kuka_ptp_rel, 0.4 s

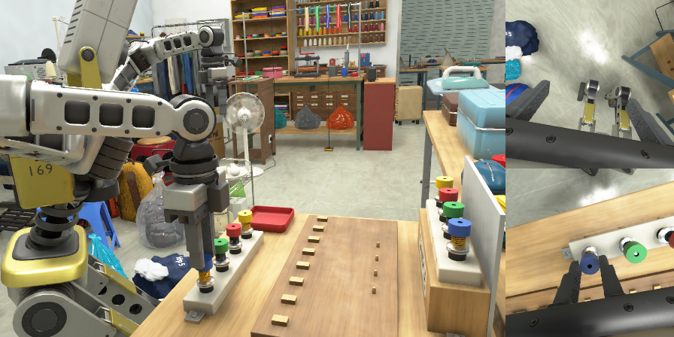R joints 58 137 -59 134 -68 80 43, 164 -450 83, 0 0 -100, 67 74 0, 27. L joints 135 44 -110 100 123 -97 52, 404 199 212, 0 0 -100, 0 -100 0, 110. Torso joints 283. Base. Camera 32 -1014 377, 35 89 -27, 92 -38 -6

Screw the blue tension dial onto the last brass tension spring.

R: PTP_REL {A1 -0.22, A2 0.23, A3 0.01, A4 -0.09, A5 0.29, A6 -0.25, A7 46.89}
R: GRIP(0.0)
L: PTP_REL {A1 0.02, A2 -0.01, A3 0.00, A4 0.12, A5 0.00, A6 0.05, A7 0.10}
